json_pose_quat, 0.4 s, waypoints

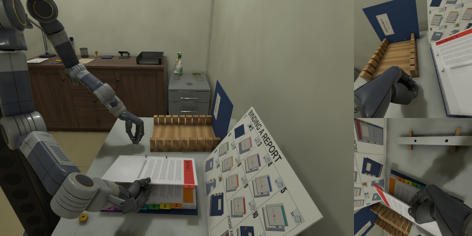R 387 -404 97, 69 72 -10, 6 -19 -98, 0, tips 15 41 123, 20 55 124, 4 55 124, -12 54 122, -27 53 109. L 381 -105 50, -7 -39 -92, -99 -6 10, 0, tips 15 -42 124, 22 -51 126, 4 -49 125, -12 -51 122, -28 -53 109. Base. Camera 339 -854 561, 26 84 -48, 96 -29 1
{"right": {"position": [0.387, -0.404, 0.097], "rotation": [0.598, -0.711, 0.214, -0.302], "gripper": 0.000, "thumb": [0.015, 0.041, 0.123], "index": [0.020, 0.055, 0.124], "middle": [0.004, 0.055, 0.124], "ring": [-0.012, 0.054, 0.122], "little": [-0.027, 0.053, 0.109]}, "left": {"position": [0.381, -0.105, 0.050], "rotation": [0.170, 0.719, -0.665, 0.109], "gripper": 0.000, "thumb": [0.015, -0.042, 0.124], "index": [0.022, -0.051, 0.126], "middle": [0.004, -0.049, 0.125], "ring": [-0.012, -0.051, 0.122], "little": [-0.028, -0.053, 0.109]}, "base": [0.000, 0.000, 0.000]}

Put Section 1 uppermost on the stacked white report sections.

{"right": {"position": [0.386, -0.408, 0.070], "rotation": [0.492, -0.792, 0.237, -0.275], "thumb": [0.017, 0.061, 0.114], "index": [0.021, 0.043, 0.120], "middle": [0.004, 0.051, 0.123], "ring": [-0.012, 0.052, 0.121], "little": [-0.027, 0.052, 0.109]}, "left": {"thumb": [0.015, -0.044, 0.123], "index": [0.021, -0.049, 0.125]}}
